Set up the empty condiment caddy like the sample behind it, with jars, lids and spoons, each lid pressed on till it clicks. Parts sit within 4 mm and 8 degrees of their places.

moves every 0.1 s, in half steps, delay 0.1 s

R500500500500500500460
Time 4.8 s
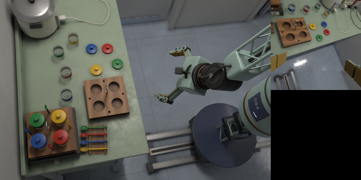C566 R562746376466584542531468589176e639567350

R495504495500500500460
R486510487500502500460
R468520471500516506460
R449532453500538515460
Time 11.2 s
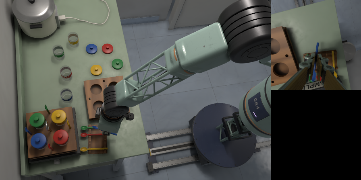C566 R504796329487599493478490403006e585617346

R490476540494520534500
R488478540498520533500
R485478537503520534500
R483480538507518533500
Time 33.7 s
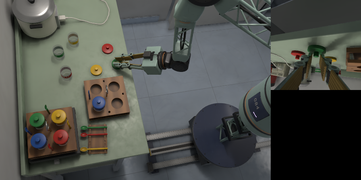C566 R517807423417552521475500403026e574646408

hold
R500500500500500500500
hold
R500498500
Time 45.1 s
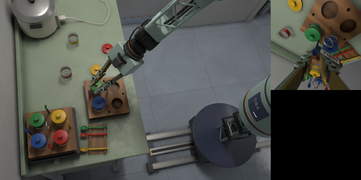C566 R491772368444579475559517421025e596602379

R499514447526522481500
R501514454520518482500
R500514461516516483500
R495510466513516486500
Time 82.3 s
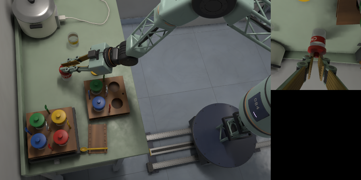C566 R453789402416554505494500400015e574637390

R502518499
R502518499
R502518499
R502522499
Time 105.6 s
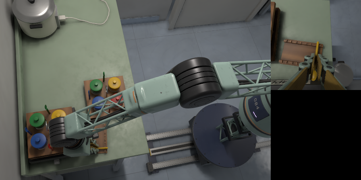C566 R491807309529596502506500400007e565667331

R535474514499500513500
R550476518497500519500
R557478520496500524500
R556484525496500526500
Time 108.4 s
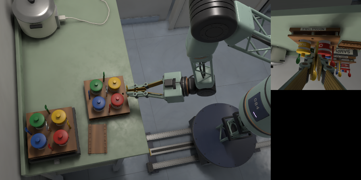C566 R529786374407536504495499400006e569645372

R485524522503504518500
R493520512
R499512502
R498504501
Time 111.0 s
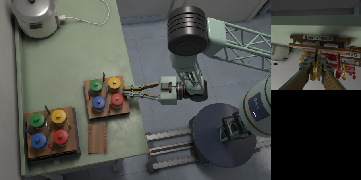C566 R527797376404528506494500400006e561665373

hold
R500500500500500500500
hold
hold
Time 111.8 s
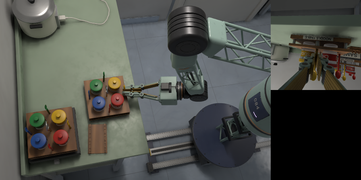C566 R527797376404528506494501400006e562665373

hold
hold
hold
hold
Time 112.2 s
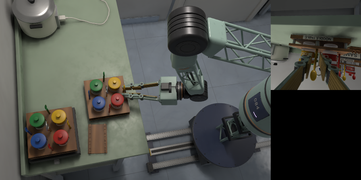C566 R527797376404528506494501400025e562665373

hold
hold
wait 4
R498502501499500498500
R497502503499500496500
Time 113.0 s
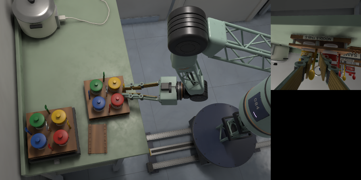C566 R527797376404528506494501400025e562665373

hold
hold
hold
hold
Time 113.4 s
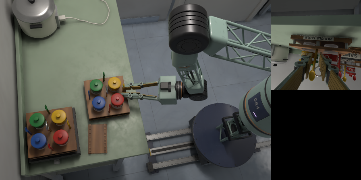C566 R527797377405530506494501400025e562663373

R500500500499500498482
hold
hold
hold
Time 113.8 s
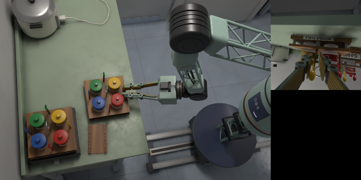C566 R527797377405531506494501400009e562662374

hold
hold
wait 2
R500500500501500502500
R502498499501500504500
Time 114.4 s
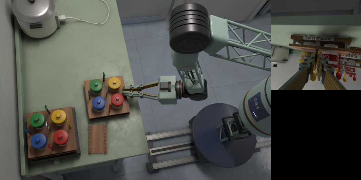C566 R527797377405530506494501400007e562662374

hold
hold
R500504500
R500506500
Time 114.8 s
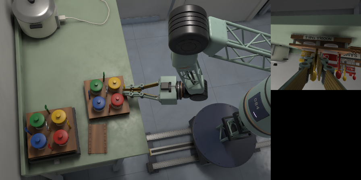C566 R527797377405529506494501400007e562664373

hold
hold
R500500500
hold
hold
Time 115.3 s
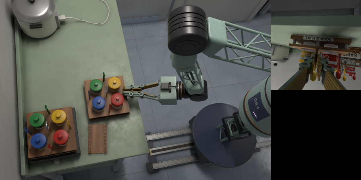C566 R527797377404529506494501400007e562665373

hold
R500500500500500500518
hold
hold
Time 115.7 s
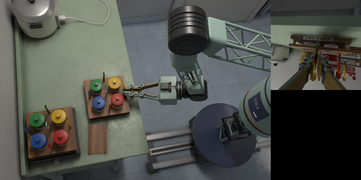C566 R527797376404529506494501400012e562664373

hold
hold
hold
hold
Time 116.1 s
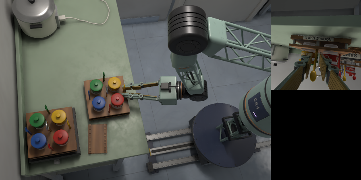C566 R527797376404529506494501400025e562664373

hold
hold
hold
hold
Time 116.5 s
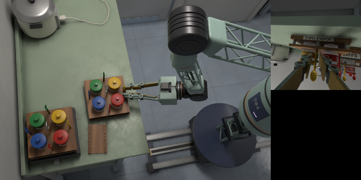C566 R527797376404529506494501400025e562664373

R512498499
R526492497
R547466496500498492500
R555440496500494484500
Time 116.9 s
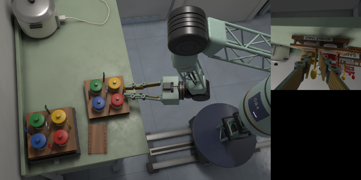C566 R532795376405531506494501400025e562662373

R541428500499492480500
R515434502499492482500
R497438503499494482500
R488440503499494482500
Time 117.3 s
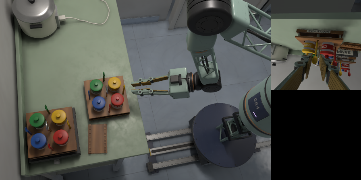C566 R537781376409542502499501400025e574634378

R481440505497494482500
R477442506497494482500
R474440505499494482500
R472438505499494482500
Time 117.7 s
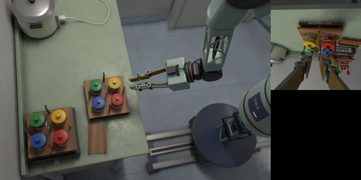C566 R532769377414552498503501400025e591608380

R477434506499494482500
R483434505499494482500
R492448502
R496468501500498494500
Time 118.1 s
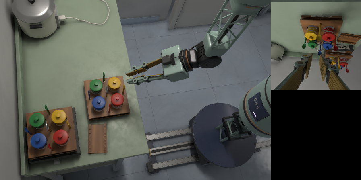C566 R528757378420560495506500400025e606592381

R500488500
hold
hold
hold
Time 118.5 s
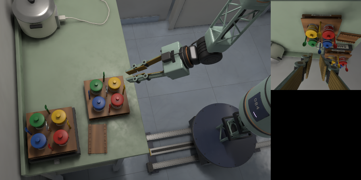C566 R528755378421561495507500400025e612586380

R500500500500500500511
hold
hold
hold
hold
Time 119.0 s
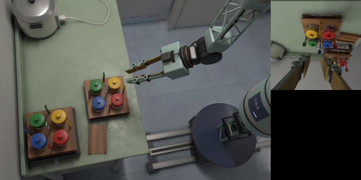C566 R528755378421561495507500400036e612586380

hold
R500498500
R496492499
R487488497500498500500
R461490492501490496500
R431498487502484493500
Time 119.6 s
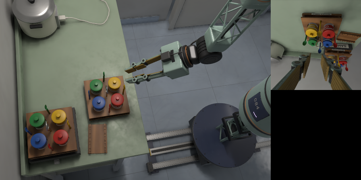C566 R527753377421562494508500400036e613585380

R407512483503478489500
R397528479505472486500
R396538482505472486500
R403542484503474489500
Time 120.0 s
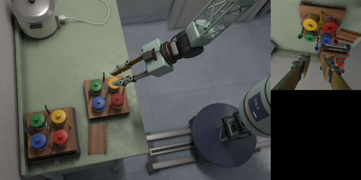C566 R508757373429568484524502403036e608590382

R414542485503476489500
R425544489504478491500
R435544490502480493500
R448546491501484496500
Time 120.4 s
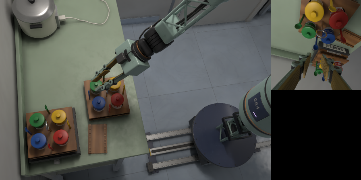C566 R490766370438574475540502408036e598601384

R467538494
R484526496500498500500
R498512499501500502500
hold
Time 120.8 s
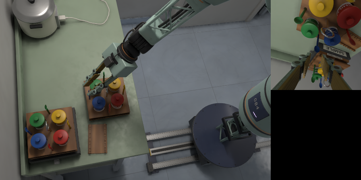C566 R484773369442576471545501411036e593607385

hold
hold
R500488500
R504474499
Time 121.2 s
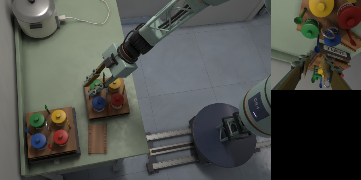C566 R484773369441575471545502411036e593606385

R524464504499502502500
R548464508496504507500
R576472513495506512500
R593480517493508514500
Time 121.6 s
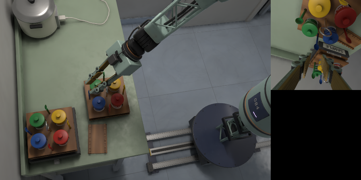C566 R491766370438573472543502410036e600599386

R604486520491508515500
R609486521491508515500
R610486519491508515500
R606484518491508515500
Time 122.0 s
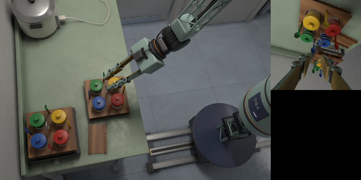C566 R512762375428564473537502407036e605594391

R591476518491506513500
R571470512492504510500
R541472506495502505500
R515480502
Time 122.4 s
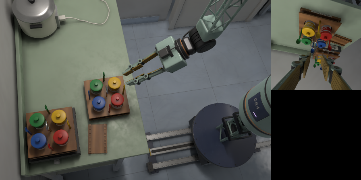C566 R530757378421556474532501405036e609592396

R500488500
hold
hold
hold
